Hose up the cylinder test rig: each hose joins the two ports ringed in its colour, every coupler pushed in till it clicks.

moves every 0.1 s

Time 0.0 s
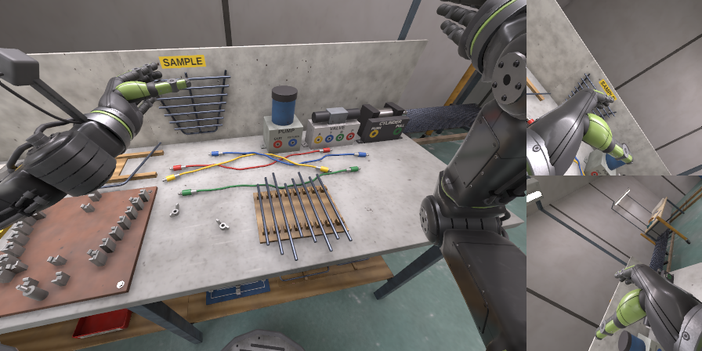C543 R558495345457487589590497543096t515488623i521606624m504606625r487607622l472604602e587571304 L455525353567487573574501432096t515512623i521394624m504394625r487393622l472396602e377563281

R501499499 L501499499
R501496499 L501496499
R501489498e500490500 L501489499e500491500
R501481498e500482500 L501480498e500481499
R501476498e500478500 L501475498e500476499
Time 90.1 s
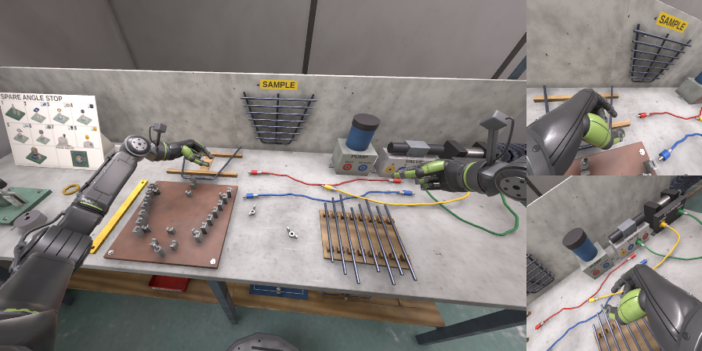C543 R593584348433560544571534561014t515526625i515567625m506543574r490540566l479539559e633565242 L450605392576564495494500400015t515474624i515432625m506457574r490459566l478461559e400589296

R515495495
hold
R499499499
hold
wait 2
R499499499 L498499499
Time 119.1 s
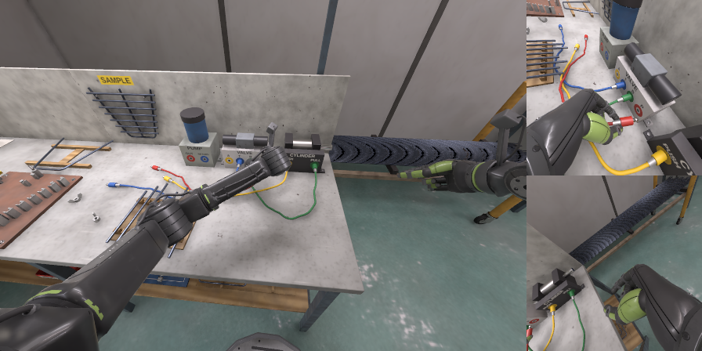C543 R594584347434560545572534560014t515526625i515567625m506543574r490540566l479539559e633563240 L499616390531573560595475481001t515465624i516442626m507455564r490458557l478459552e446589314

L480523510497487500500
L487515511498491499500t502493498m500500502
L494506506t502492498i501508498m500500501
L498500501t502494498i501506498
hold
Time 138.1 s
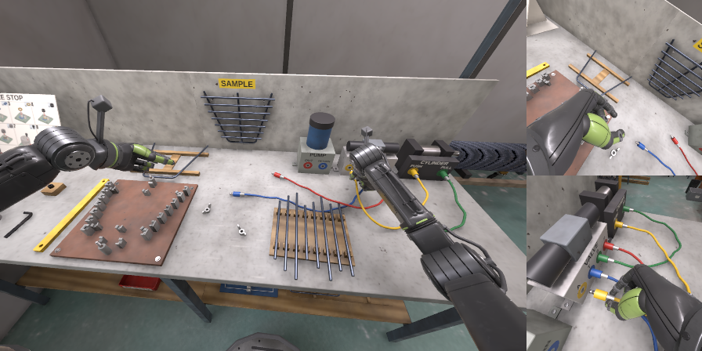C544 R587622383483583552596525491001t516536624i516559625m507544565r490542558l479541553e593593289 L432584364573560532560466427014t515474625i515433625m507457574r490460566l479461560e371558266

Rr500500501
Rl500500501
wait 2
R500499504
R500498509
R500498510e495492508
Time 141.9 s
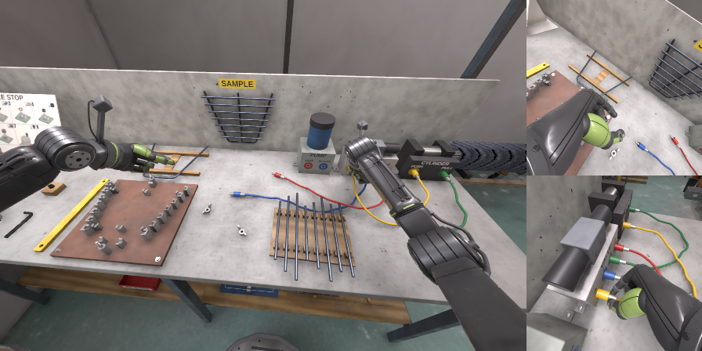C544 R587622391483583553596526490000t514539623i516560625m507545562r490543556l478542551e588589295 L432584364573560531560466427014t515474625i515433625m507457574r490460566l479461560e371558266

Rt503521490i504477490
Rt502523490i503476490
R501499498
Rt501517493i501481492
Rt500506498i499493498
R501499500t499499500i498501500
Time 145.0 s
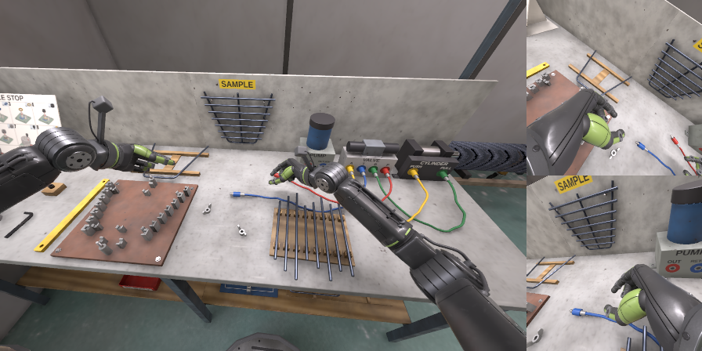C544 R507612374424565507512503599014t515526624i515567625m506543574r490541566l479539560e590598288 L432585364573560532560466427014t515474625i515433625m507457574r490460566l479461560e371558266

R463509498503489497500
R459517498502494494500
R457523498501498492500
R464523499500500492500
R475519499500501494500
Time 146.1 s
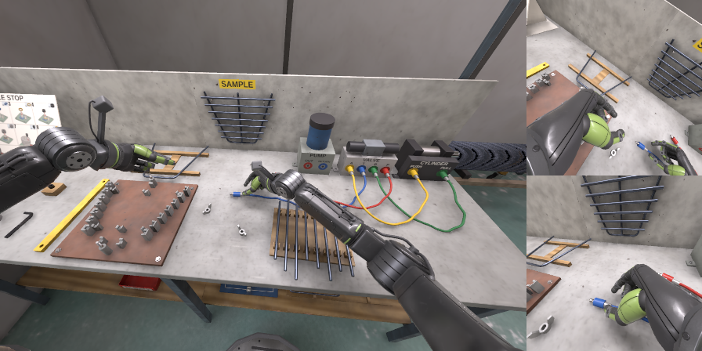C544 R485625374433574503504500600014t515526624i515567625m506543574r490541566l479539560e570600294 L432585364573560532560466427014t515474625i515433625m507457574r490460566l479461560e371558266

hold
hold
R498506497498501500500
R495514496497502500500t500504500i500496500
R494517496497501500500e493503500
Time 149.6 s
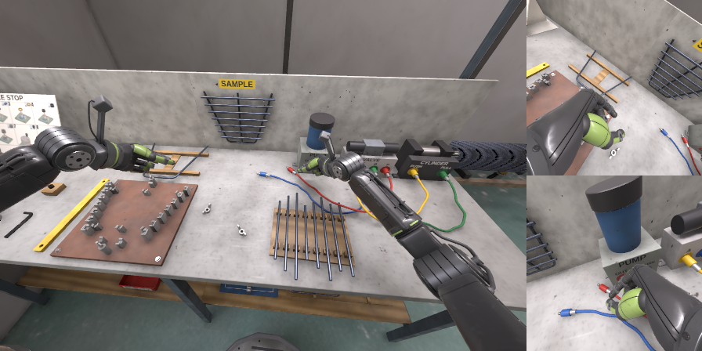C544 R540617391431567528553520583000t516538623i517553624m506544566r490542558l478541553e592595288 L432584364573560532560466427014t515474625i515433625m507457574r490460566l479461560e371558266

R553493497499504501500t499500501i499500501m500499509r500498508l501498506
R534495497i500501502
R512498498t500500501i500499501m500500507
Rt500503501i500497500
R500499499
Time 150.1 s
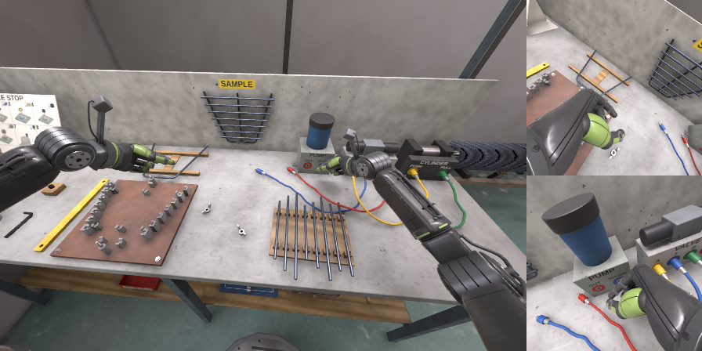C544 R554615390431566530556521580000t515539624i516552626m506543574r490540566l479539559e599593285 L432584364573560532560466427014t515474625i515433625m507457574r490460566l479461560e371558266

R497502500500501496500t500504500
R493508501501502489500t500504499i501495499
R488511503502502485500t501508497i502491497m500500498r500500498l500501498
R488513504502502483500t500505498i501494498m500500497r500500497
R488516503501502485500t500505499i500497499m500500497
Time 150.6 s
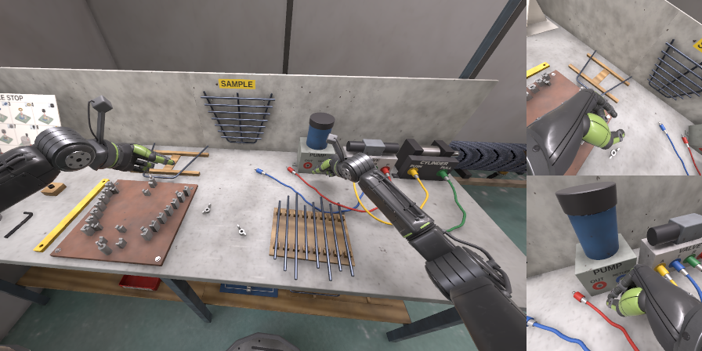C544 R551621392446578533561508579000t515539625i517549625m506544573r490540564l479539558e594594288 L432584364573560532560466427014t515474625i515433625m507457574r490460566l479461560e371558266

R490519502501502488500t500504499i499500500
R494520502501501493500t500504499i500501500m500500501r500500501l500500501
R497520501t500505499i500499500
R498514500t501506498i501497499m500500501r500501500
Rt501505498l501500500
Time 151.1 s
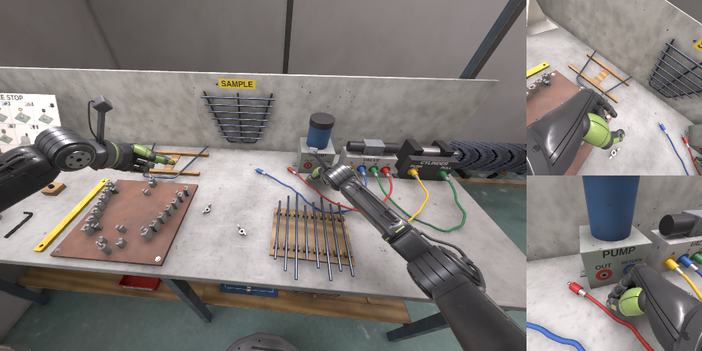C544 R548631394456583535562500578000t515540625i517552626m506543572r490540564l478539558e588597289 L432584364573560532560466427014t515474625i515433625m507457574r490460566l479461560e371558266

R498499497t501506498i501495498m500500498r500501498l501500499
R493499495m500500497r500500498l501500498
R490499494r500500498l500500498
R489499493i501493497m500500498r500500498
R488499492t501511497i502488496m500500498l500501498
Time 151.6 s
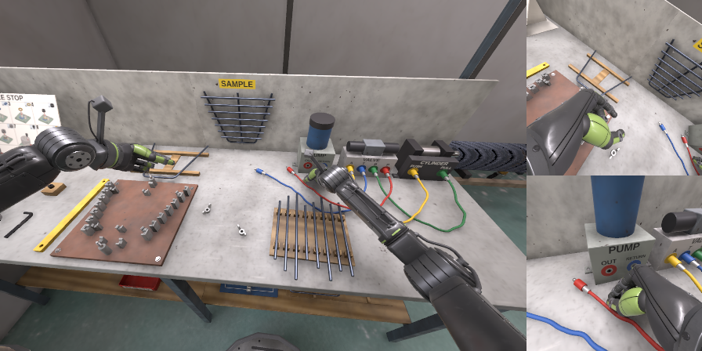C544 R544631392456583535563500578000t515541624i517552625m507544569r490541562l479540556e587598289 L432584364573560532560466427014t515474625i515433625m507457574r490460566l479461560e371558266

R488499492t502514495i503484494m500500497r500501497l500501498e497501501
R489499493t502515495m500500497l501501498e497500501
R490499494i501484493m500500497r500501497l500501498e496501501
R489499493m500500497r500501497l500501498
R489498493t503511496i497488494l500501498
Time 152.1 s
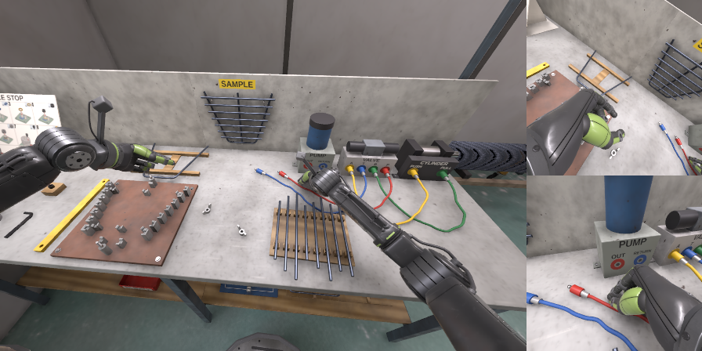C544 R537631388456583535563500578000t510544623i517550625m507544565r490542558l478541553e586599289 L432585364573560532560466427014t515474625i515433625m507457574r490460566l479461560e371558266

R492492495t506510497i502487495m500501498r500501498l500501498
R496481500500500500500t507511496i503486494
R494471504t506509497i502489496m500501501r500500501l500499500
R486469505t506504499i501496498m500499505r500500503l500499501
R477477506501499502500t506491501i499511501m500498508r500498508l501497505
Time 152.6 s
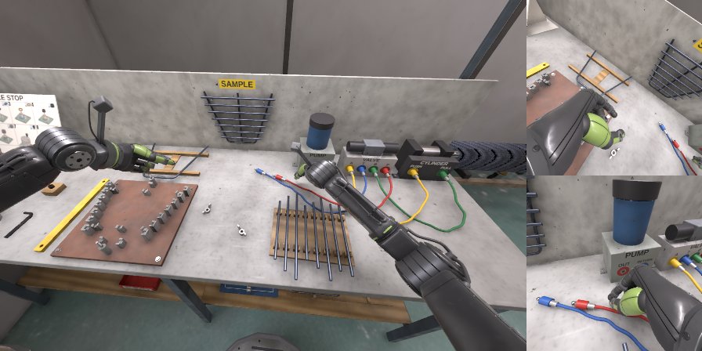C544 R532621389456583535563500578000t509542624i517549625m507544565r490542557l478541552e583597292 L432585364573560532560466427014t515474625i515433625m507457574r490460566l479461560e371558266

R471489508503498504500t505493501m500500506r500499505e482495511
R468498510504498505500t504489500i498515500m500500506
R467503510504498505500t501496500i499506500r500500502l500500502
R467505510504498505500t501491500i499509500m500500502l500500502
R468507510504498504500m500500501r500500502
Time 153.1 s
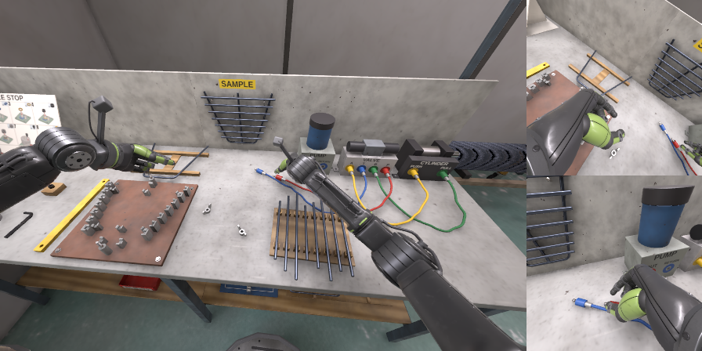C544 R515620395449577538560500580006t515532624i516562626m507543574r490541564l479539557e571596296 L432585364573560532560466427014t515474625i515433625m507457574r490460566l479461560e371558266

R473510510503498503500r500500502l500500502
R480513510t500498500r500499501
R488510506r500499501l500500502
hold
R501499499
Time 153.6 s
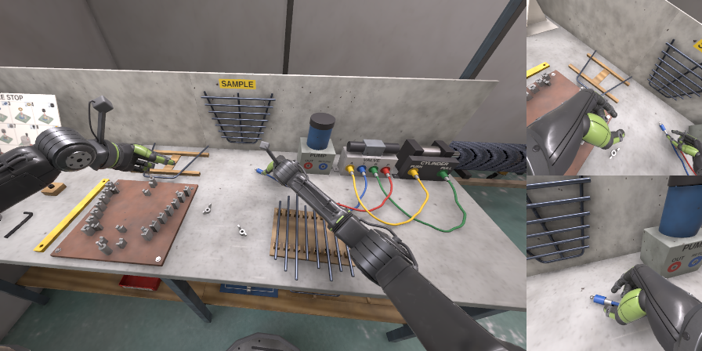C544 R505625399446575539558500581014t515526625i515567626m507543574r490540566l478539560e562596298 L432585364573560532560466427014t515474625i515433625m507457574r490460566l479461560e371558266

hold
hold
hold
R498497502496500496500
R495496505491500491500e482476516
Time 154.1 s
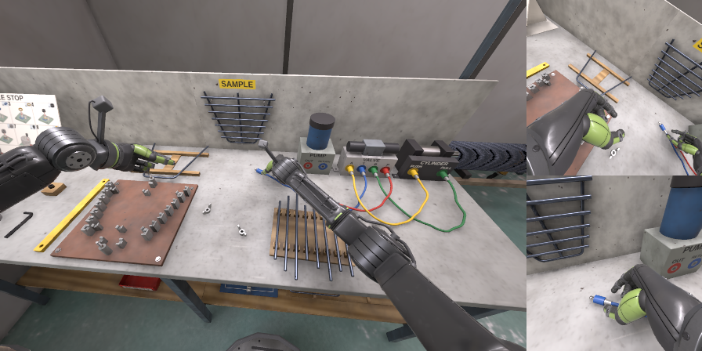C544 R504625400449578536558501581014t515526625i515567626m507543574r490540566l478539560e560595299 L432585364573560532560466427014t515474625i515433625m507457574r490460566l479461560e371558266

R494496505489499488500e477468520
R495499504489499488500e475467517
R497505502493500492500e480475511
R500511501497500496500t500506500i500495500e487487505
R502514500499500498500e492493502
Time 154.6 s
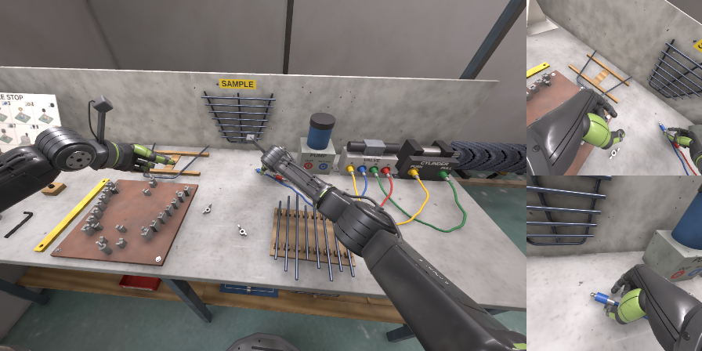C544 R503629402461589524558503582011t515529625i515566626m507543574r490540566l478539560e551582306 L432585364573560532560466427014t515474625i515433625m507457574r490460566l479461560e372558266

R502513499i500494500e494496501
R501507499t500505500i501494500e495496501
R500501499t500505500i501494500e496496501
Rt500505500i501494500e496497502
R500500499t500505500i501494500
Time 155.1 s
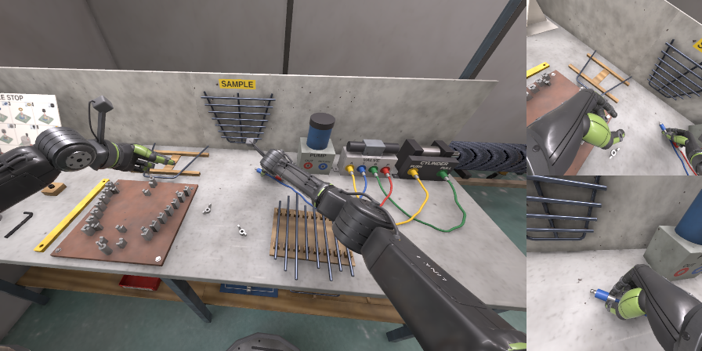C544 R503632402462589524558503582002t515535625i516559626m507543574r490540566l478539560e550580307 L432585364573560532560466427014t515474625i515433625m507457574r490460566l479461560e371558266

Rt500504498i500495498l501500499
Rt501510496i501491496m500500497r500500498l501500498
Rt501514494i502487494r500500497l501500497
Rt501514495m500500497
Rt501513496m500500497r500500497l501500497
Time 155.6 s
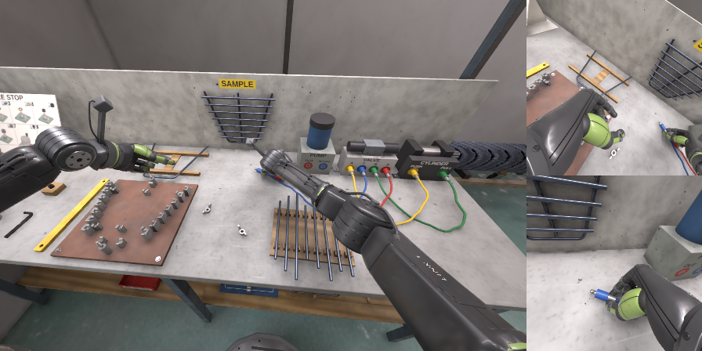C544 R503632402462589524558503581000t515536624i516557625m507544571r490540563l479539557e550580307 L432585364573560532560466427014t515474625i515433625m507457574r490460566l479461560e371558266

Rm500500497r500500497
R499499498m500500497l500500498
R490496495m500500497r500500497l500500498
R479492491501499500500e491492502
R465490487501497499500t501510497i501489497m500500497r500501497l500501498e483485503
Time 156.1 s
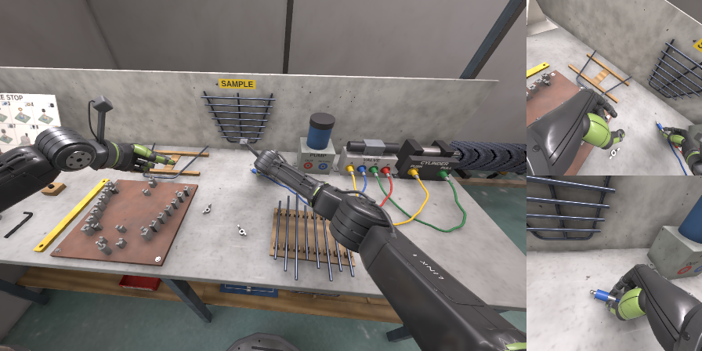C544 R496631400462589524557503582000t515536624i516557625m507544567r491540559l479539554e548579307 L432585364573560532560466427014t515474625i515433625m507457574r490460566l479461560e371558266

R456489486502495498500t501506498i501493498m500500497l500501498e473482502
R451487489503490496500t501505499i501494499m500501498r499501499l500501499e463484498
R453482493504486494500i501494498r499502500l500501500
R461472497504484493500m500500501
R471462500504486495500
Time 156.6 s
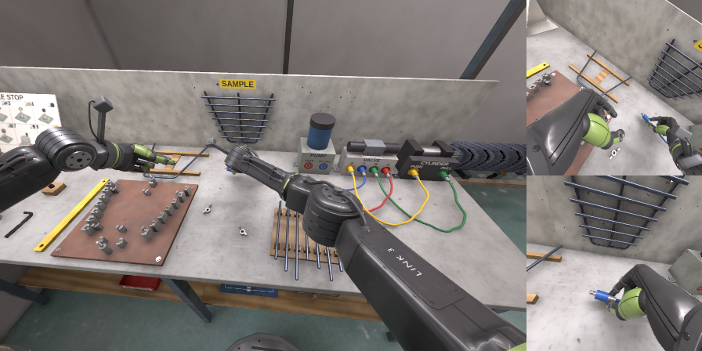C544 R473621396465591521537493592001t514535624i516557626m507544565r490542558l479541553e532570306 L432585364573560532560466427014t515474625i515433625m507457574r490460566l479461560e372558266

R490458503506492503500
R508458504507499512500
R522455506507502515500t502507498
R525453506506502515500t502508497i501493497
R526451506505501514500t502510497i501491497m500501499r500500499l500500499
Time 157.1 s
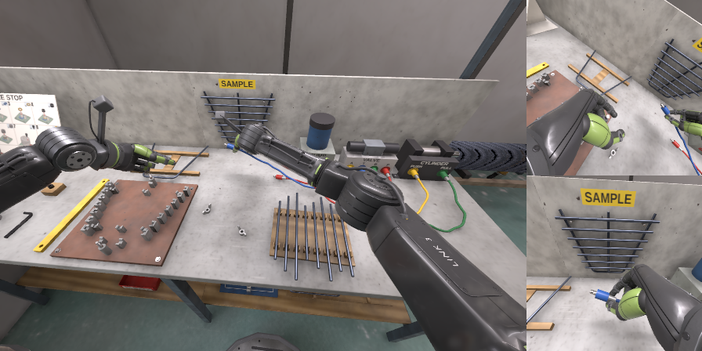C544 R478597400447579530538490592001t515535624i516558625m507544566r490542558l478541553e548566310 L432584364573560531559466427014t515474625i515433625m507457574r490460566l479461560e371558266

R525452506505501513500t502508498i501492498m500501498l500501499
R526451506506502513500t502509498i501491497r500501498e530491502
R526452506506502513500t503510497i502489496e529489500
R527452507505502513500t503511497i502488496m500500499l500500499
R527453507505502513500t502513496i502488496
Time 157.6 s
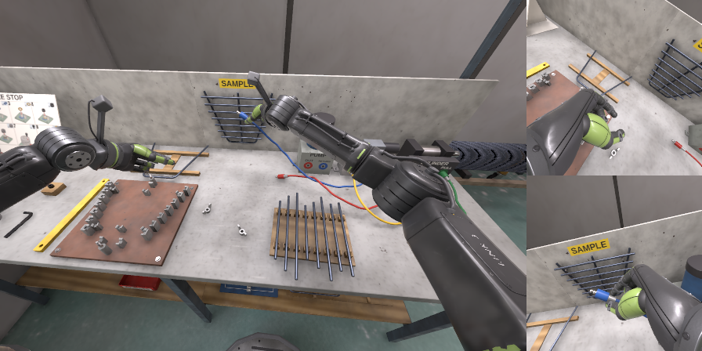C544 R491571404432562539544491590001t515535624i516557625m507545563r490543556l478542551e565561311 L432584364573560532560466427014t515474625i515433625m507457574r490460566l479461560e371558266

R528453506506502513500
R530454504506502513500
R535459501503502513500e523494496
R540465497501504513500e527494494
R546472492497506512500e530494492
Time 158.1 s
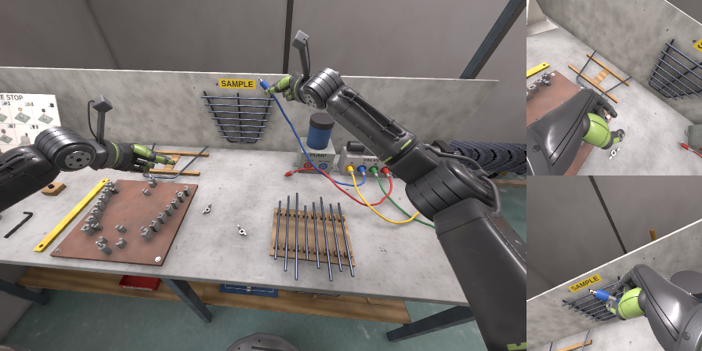C544 R509549406422542547551497586001t515536624i516557626m507545563r490543556l478542551e579558308 L432584364573560532559466427014t515474625i515433625m507457574r490460566l479461560e371558266

R550478488494507511500
R552483486492506510500
R553488485492506509500
R552490484492506508500e531496484
R552490484492506509500
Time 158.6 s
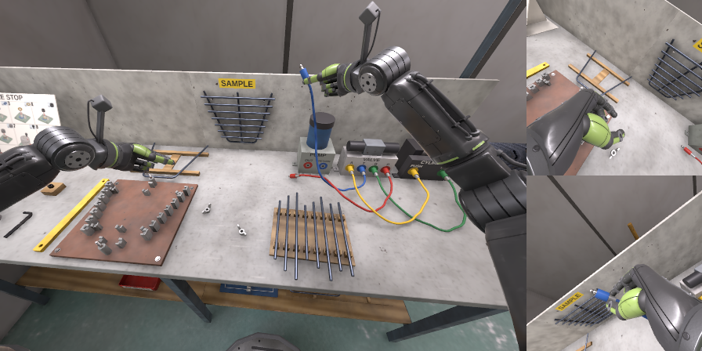C544 R536541399422535551559518578001t515536624i516557626m507545563r490543556l478542551e596557301 L432584364573560532560466427014t515474625i515433625m507457574r490460566l479461560e371558266

R552488484492507509500
R553489484492507509500
R553489483492506509500
R552492483491507509500e523494480
R546501484490508509500
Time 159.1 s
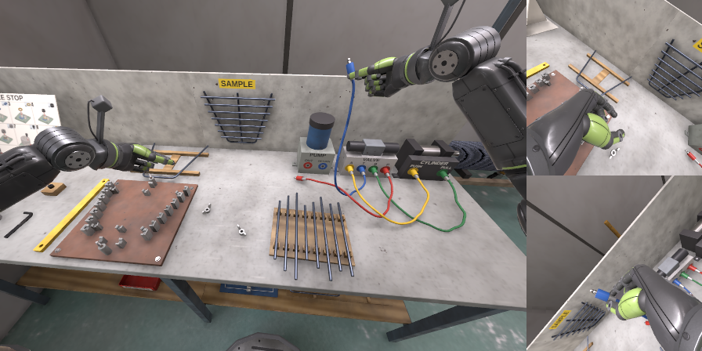C544 R563537391423531557564540565001t515536624i516557626m507545563r490543556l478542551e610556291 L432584364573560532559466427014t515474625i515433625m507457574r490460566l479461560e371558266

R538512485489509509500
R523529488487510506500
R508539492486510503500
R497548494486510501500
R490550496487510500500
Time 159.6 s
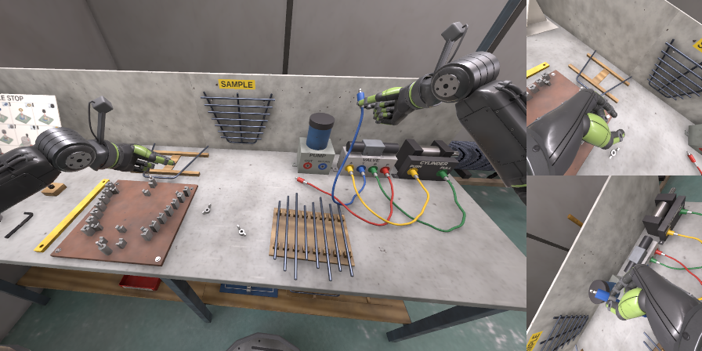C544 R571557386432539562570558541000t515536624i516557626m507545563r490543556l478542551e614559286 L432585364573560532560466427014t515474625i515433625m507457574r490460566l479461560e371558266

R488552496486510501500t503510497i502489496e493510506
R488551496486510501500t503506498i501493498
R489550495487509501500i501494498m500500501r500500501l501500501
R489551496487509501500t502506498i501495498r500499501
R490548497486510501500m500499502r500499502l501499502
